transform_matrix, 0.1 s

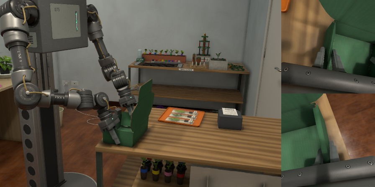R 500 -114 782, 47 5 -88, 11 -99 0, 9. L 471 100 822, 46 -8 -88, 11 -98 14, 19. Base. Camera 1110 -1117 1350, -43 86 -28, 89 45 2
right matrix: 0.876 0.110 0.470 0.500 0.099 -0.994 0.048 -0.114 0.472 0.005 -0.881 0.782; gripper: 0.009
left matrix: 0.879 0.109 0.465 0.471 0.162 -0.984 -0.076 0.100 0.449 0.142 -0.882 0.822; gripper: 0.019
base: 0.000 0.000 0.000

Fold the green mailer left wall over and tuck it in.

right matrix: 0.861 0.118 0.495 0.503 0.105 -0.993 0.055 -0.114 0.498 0.005 -0.867 0.763; gripper: 0.008
left matrix: 0.866 0.124 0.485 0.475 0.126 -0.992 0.030 0.100 0.485 0.035 -0.874 0.797; gripper: 0.008
